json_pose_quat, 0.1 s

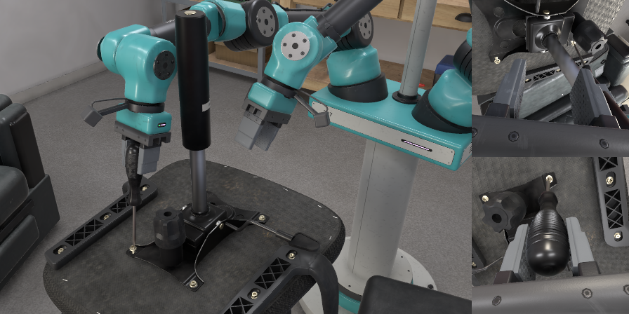R 891 -113 975, 27 4 -96, 3 -100 -3, 33. L 720 16 1000, 47 -13 -87, 88 8 47, 49. Camera 1319 519 1450, -63 -57 -53, -67 74 0
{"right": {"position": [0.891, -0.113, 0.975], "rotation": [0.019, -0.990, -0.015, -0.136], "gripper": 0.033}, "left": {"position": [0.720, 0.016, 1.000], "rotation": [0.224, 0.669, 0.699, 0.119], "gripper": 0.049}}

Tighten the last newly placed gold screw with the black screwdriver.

{"right": {"position": [0.892, -0.113, 0.976], "rotation": [-0.013, -0.962, -0.238, -0.137], "gripper": 0.000}}
